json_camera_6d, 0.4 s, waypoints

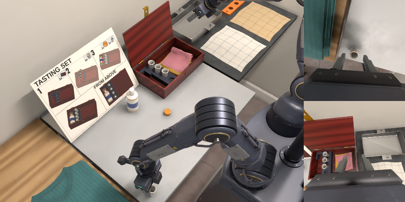R 188 -384 1429, -45 20 87, 65 -60 47, 45. L 0 308 1137, 14 65 75, 43 -72 54, 56. Base. Camera 1149, 1 -61 -80
{"right": {"position": [0.188, -0.384, 1.429], "rotation": [-0.621, -0.772, -0.140, 0.646, -0.604, 0.467], "gripper": 0.045}, "left": {"position": [0.000, 0.308, 1.137], "rotation": [-0.890, -0.248, 0.382, 0.434, -0.719, 0.543], "gripper": 0.056}, "base": [0.000, 0.000, 0.000]}

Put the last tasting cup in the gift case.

{"right": {"position": [0.188, -0.384, 1.429], "rotation": [-0.620, -0.772, -0.140, 0.646, -0.604, 0.468], "gripper": 0.045}, "left": {"position": [0.001, 0.318, 1.151], "rotation": [-0.895, -0.244, 0.372, 0.425, -0.715, 0.555], "gripper": 0.026}, "base": [0.000, 0.000, 0.000]}
